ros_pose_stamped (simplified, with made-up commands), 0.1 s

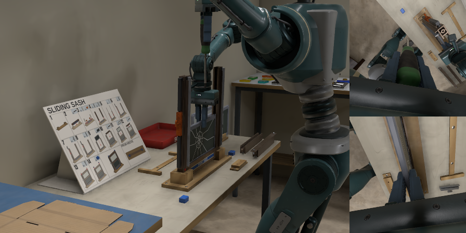R 364 -14 177, 0 -1 -100, 100 2 0, 9. L 267 179 486, 0 0 -100, 59 -81 0, 29. Base. Camera -308 1478 558, 45 -87 -21, -89 -46 0
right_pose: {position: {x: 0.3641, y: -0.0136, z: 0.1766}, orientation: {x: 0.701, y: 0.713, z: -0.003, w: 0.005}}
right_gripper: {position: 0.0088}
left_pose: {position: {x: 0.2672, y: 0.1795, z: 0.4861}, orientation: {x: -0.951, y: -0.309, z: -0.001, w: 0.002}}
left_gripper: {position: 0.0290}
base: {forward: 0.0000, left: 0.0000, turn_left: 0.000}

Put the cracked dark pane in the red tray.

right_pose: {position: {x: 0.3635, y: -0.0135, z: 0.1769}, orientation: {x: 0.700, y: 0.714, z: -0.005, w: 0.004}}
right_gripper: {position: 0.0001}
left_pose: {position: {x: 0.2671, y: 0.1795, z: 0.4863}, orientation: {x: -0.951, y: -0.309, z: 0.000, w: 0.002}}
left_gripper: {position: 0.0004}
